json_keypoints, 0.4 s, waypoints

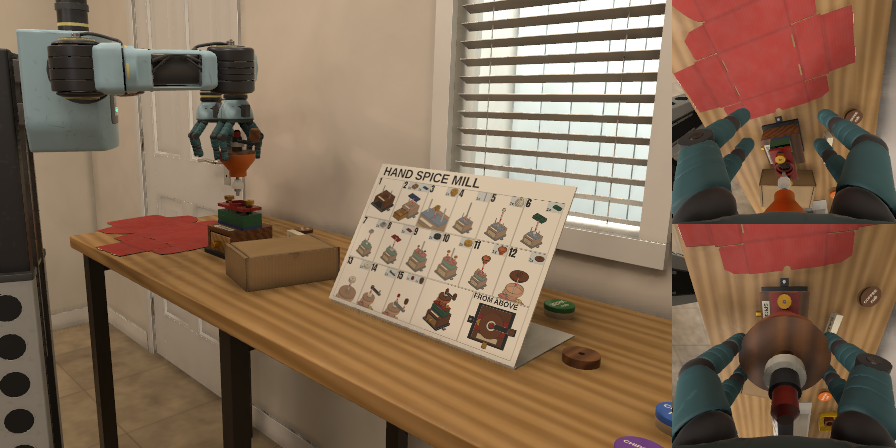R 403 100 259, 0 -1 -100, 92 39 -1, 76, tips 19 -45 131, 19 47 131, -19 47 131, -19 -45 131. L 369 287 250, 1 0 -100, 99 17 0, 70, tips 19 43 131, 19 -43 131, -19 -42 131, -19 43 131. Base. Camera 148 -1403 406, 32 92 -21, 95 -33 1
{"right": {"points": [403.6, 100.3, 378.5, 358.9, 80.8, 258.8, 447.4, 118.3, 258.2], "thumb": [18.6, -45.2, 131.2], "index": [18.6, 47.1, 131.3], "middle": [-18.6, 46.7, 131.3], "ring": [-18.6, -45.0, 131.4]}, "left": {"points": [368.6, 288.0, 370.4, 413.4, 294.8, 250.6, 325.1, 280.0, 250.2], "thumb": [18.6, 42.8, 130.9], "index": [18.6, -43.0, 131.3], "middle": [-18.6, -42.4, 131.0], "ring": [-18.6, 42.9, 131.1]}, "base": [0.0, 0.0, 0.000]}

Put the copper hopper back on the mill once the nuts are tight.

{"right": {"points": [403.9, 99.5, 352.8, 366.3, 83.7, 232.9, 441.3, 115.5, 232.8], "thumb": [17.7, -16.7, 128.0], "index": [26.6, 5.1, 122.3], "middle": [-10.6, 3.7, 122.3], "ring": [-16.6, -5.0, 122.4]}, "left": {"points": [368.8, 287.1, 371.0, 413.7, 294.8, 251.2, 325.0, 278.4, 250.9], "thumb": [18.6, 43.6, 130.5], "index": [18.6, -43.3, 131.3], "middle": [-18.6, -42.1, 130.5], "ring": [-18.6, 42.5, 130.9]}, "base": [0.1, -0.1, 0.000]}
